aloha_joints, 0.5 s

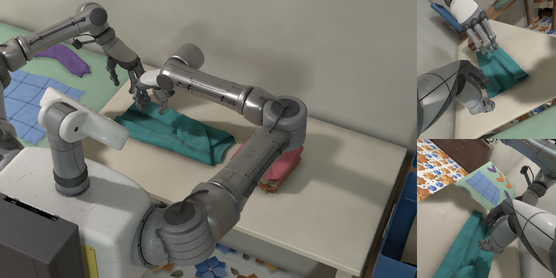R joints 88 31 -76 99 91 -49 -5, 602 135 909, 7 0 -100, 2 100 0, 40, tips 14 23 134, 25 79 136, 7 79 135, -12 79 131. L joints 64 59 -49 83 112 -78 -56, 682 275 879, 0 0 -100, -1 100 0, 40, tips 14 -23 134, 25 -78 135, 7 -79 135, -11 -79 131. Torso joints 610. Base. Camera -679 -626 2219, 66 30 -69, 43 -90 2
[1.112, 1.028, -0.855, 1.451, 1.957, -1.364, -0.981, 0.38, 0.014, -0.023, 0.134, 0.025, -0.078, 0.135, 0.007, -0.079, 0.135, -0.011, -0.079, 0.131, 1.541, 0.549, -1.325, 1.731, 1.584, -0.857, -0.083, 0.38, 0.014, 0.023, 0.134, 0.025, 0.079, 0.136, 0.007, 0.079, 0.135, -0.012, 0.079, 0.131, 0.610, 0.000, 0.000, 0.000]

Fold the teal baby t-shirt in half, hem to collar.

[1.111, 1.028, -0.856, 1.451, 1.957, -1.364, -0.981, 0.39, 0.014, -0.022, 0.134, 0.025, -0.079, 0.135, 0.007, -0.079, 0.135, -0.011, -0.080, 0.131, 1.534, 0.547, -1.309, 1.732, 1.641, -0.882, -0.071, 0.39, 0.014, 0.023, 0.134, 0.025, 0.079, 0.135, 0.007, 0.079, 0.135, -0.012, 0.079, 0.131, 0.609, 0.000, 0.000, 0.000]
